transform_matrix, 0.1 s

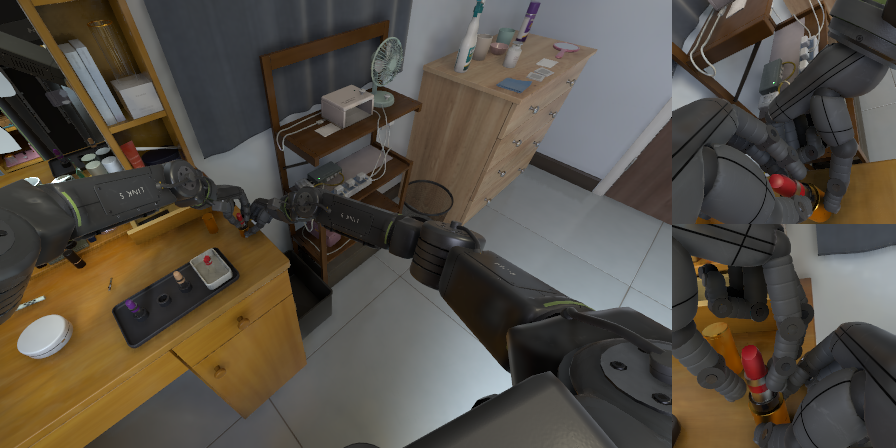R 661 -22 19, -6 77 -64, 100 8 1, 10, tips 13 23 105, 13 54 106, 5 38 52, -9 36 47, -18 35 43. L 658 -16 56, -9 -8 -99, -74 68 1, 13, tips 13 -25 104, 21 -47 105, 5 -53 106, -9 -36 47, -18 -35 43. Base. Camera 128 -31 567, 62 -26 -74, -39 -92 0
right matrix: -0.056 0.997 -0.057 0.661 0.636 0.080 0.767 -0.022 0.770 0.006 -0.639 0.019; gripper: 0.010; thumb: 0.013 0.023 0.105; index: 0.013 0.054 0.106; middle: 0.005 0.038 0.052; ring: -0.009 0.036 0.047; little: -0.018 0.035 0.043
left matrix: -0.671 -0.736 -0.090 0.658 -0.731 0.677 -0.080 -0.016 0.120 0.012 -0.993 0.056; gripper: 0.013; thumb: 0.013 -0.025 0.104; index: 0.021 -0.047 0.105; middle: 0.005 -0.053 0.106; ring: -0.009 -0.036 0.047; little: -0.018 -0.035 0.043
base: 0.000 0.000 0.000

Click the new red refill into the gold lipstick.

right matrix: -0.056 0.997 -0.057 0.661 0.637 0.080 0.767 -0.022 0.769 0.006 -0.639 0.019; gripper: 0.000; thumb: 0.014 0.033 0.101; index: 0.015 0.043 0.103
left matrix: -0.671 -0.736 -0.090 0.659 -0.731 0.677 -0.080 -0.015 0.120 0.012 -0.993 0.064; gripper: 0.033; thumb: 0.013 -0.016 0.104; index: 0.021 -0.062 0.105; middle: 0.005 -0.063 0.106; ring: -0.009 -0.034 0.052; little: -0.018 -0.034 0.046
